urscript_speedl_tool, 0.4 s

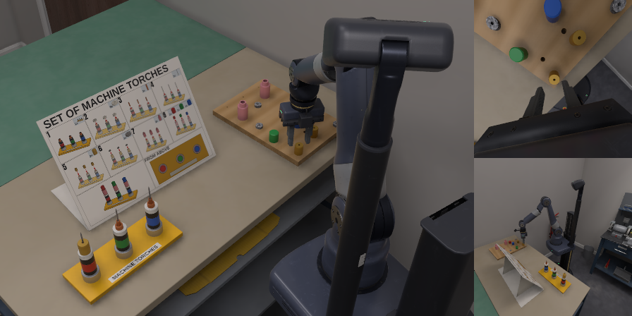R 171 1071 1247, 0 100 1, 98 0 21, 38. Base. Camera 1147, 0 67 74, 100 0 0

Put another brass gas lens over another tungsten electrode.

speedl(in_tool([0.013, 0.019, 0.016, 0.00, 0.00, 0.00]), a=5)
rq_move(168)
set_base([0.000, 0.000, 0.000])
